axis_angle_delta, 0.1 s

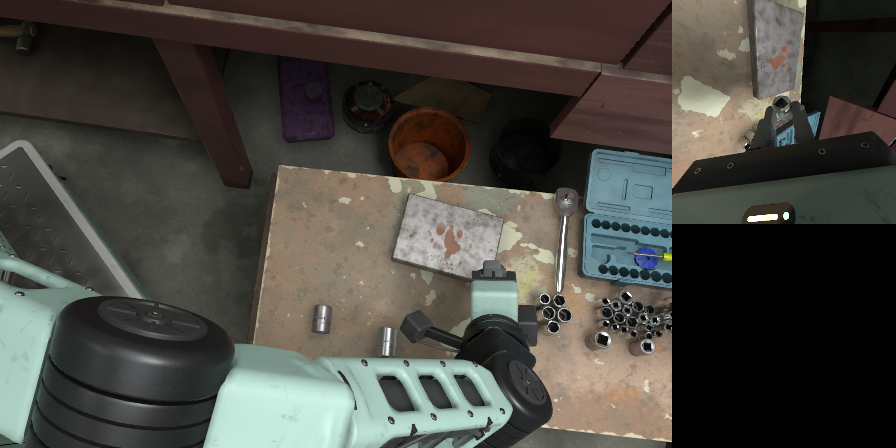R 724 -529 99, 58 39 -72, 39 65 66, 22. Camera 478 -520 845, 18 22 -96, 78 -63 1

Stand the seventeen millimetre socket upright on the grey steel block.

position: 0.9 2.3 0.5; rotation: 0.61 0.35 -0.71 25.3; gripper: 0.0
